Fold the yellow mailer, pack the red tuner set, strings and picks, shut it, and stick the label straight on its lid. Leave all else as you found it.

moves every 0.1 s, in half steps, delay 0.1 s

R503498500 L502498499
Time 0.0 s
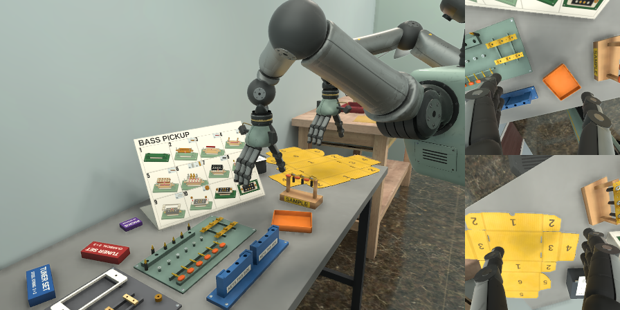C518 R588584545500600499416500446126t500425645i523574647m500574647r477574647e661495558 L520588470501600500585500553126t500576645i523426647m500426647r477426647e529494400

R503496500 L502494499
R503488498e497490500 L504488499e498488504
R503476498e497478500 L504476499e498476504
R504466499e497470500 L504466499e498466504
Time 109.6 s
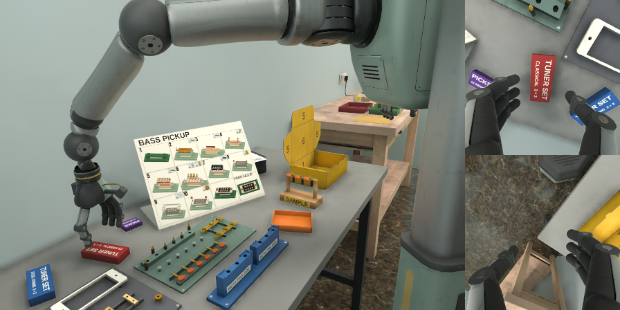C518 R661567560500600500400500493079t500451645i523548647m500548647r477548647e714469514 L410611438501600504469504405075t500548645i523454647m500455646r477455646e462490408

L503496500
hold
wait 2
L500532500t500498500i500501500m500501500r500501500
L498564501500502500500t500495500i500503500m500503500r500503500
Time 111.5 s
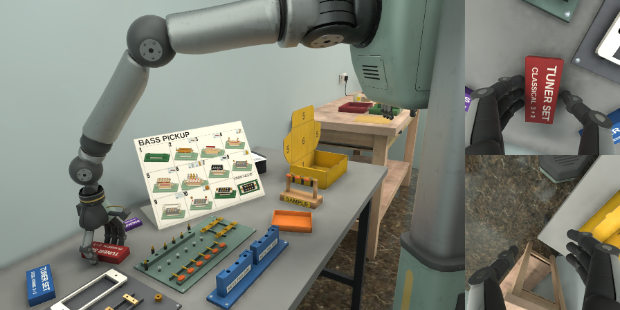C518 R661567560500600500400500493079t500451645i523548647m500548647r477548647e714469514 L410626438502600504468504405060t500540645i523462647m500462646r477462646e461496421

Lt500495500i500505500m500505500r500505500
Lt500495500i500505500m500505500r500505500
Lt500495500i500505500m500505500r500505500
Lt500495500i500505500m500505500r500505500
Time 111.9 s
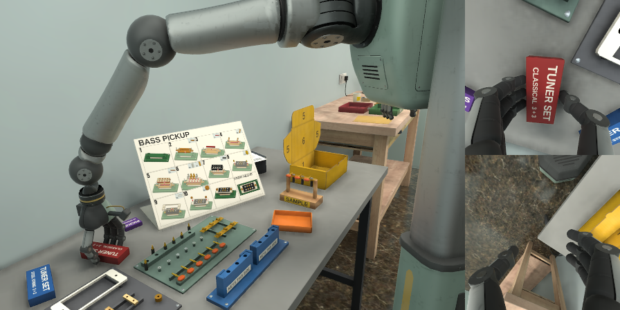C518 R661567560500600500400500493079t500451645i523548647m500548647r477548647e714469514 L410626439502600504468504405050t500535645i523467647m500467646r477467646e461496421

Lt500501500i500505500m500500501r500505500
Lt500497499i500501500m500501500r500501500
Lt500493499i500502500m500502500r500501500
Lt500489498i500502499m500504499r500502499
Li500503499r500503499
Lt500490498i500505499m500505499r500505499
hold
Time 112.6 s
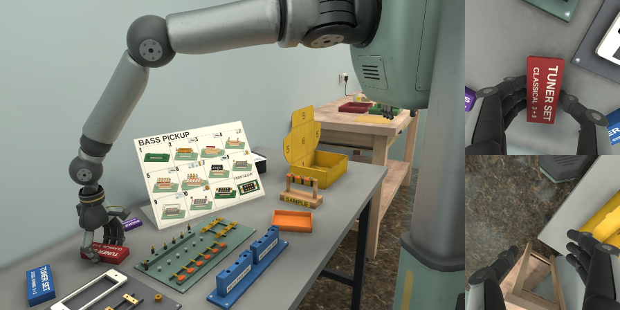C518 R661567560500600500400500493079t500451645i523548647m500548647r477548647e714469514 L410626438502600504468504405047t500533645i523469647m500469647r477469646e461496421

hold
hold
L502496499
hold
L500496497
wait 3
L502490499
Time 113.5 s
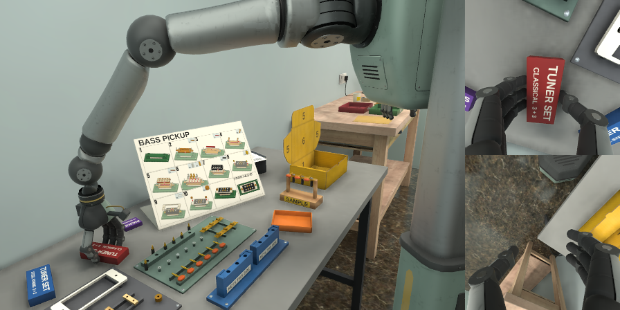C518 R661567560500600500400500493079t500451645i523548647m500548647r477548647e714469514 L410626438502600504468504405047t500533645i523469647m500469647r477469646e461496421

L502480499
L503466498
L506452498
L518442504
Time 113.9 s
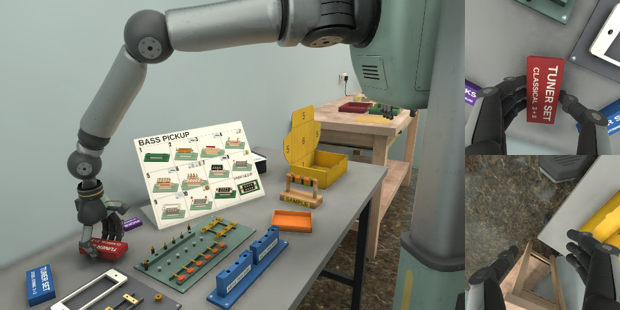C518 R661567560500600500400500493079t500451645i523548647m500548647r477548647e714469514 L410621438501600504468504405047t500533645i523469647m500469647r477469646e461494418

L535442512e506470447
L574448528500502500500
L611456546
L632460561500504500500
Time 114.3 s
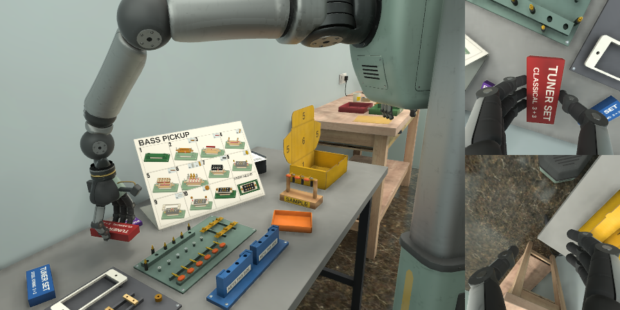C518 R661567560500600500400500493079t500451645i523548647m500548647r477548647e714469514 L421610443501600504467504406047t500533645i523469647m500469647r477469646e463488405

L635464561499506498500
L626470563
L616474562502504499500e498508504
L610476561502506499500
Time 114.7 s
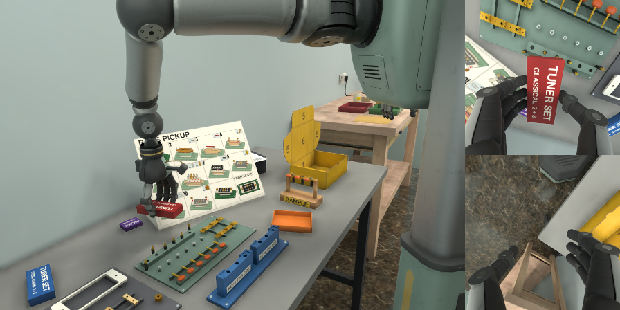C518 R662567560500600500400500493079t500451645i523548647m500548647r477548647e714469514 L449603457501600503464503407047t500533645i523469647m500469647r477469646e465484398

L611476563499506498500
L611478563499506498500
L613480565500508500500
L613482565500508500500
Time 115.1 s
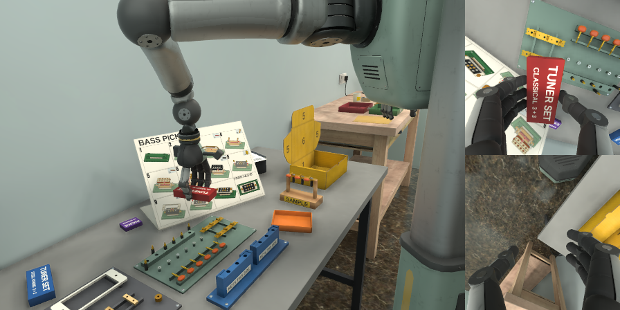C518 R661567560500600500400500493079t500451645i523548647m500548647r477548647e714469514 L473598471501600503460503408047t500533645i523469647m500469647r477469646e463487405

L610484564500508497500
L611484566500508497500
L611484563500508500500e502522619
L612484560500508500500e509512626
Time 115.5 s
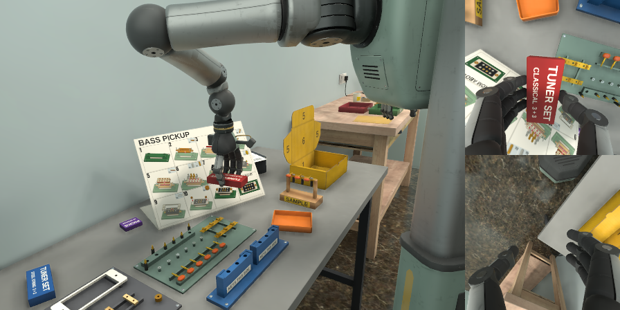C518 R662567560500600500400500493079t500451645i523548647m500548647r477548647e714469514 L497595486502600503454504411047t500533645i523469647m500469647r477469646e460491424

L613482559500508500500e523510636
L616482555500508500500e535514635
L617484554500508500500e548514636
L614486556500508500500e563494639
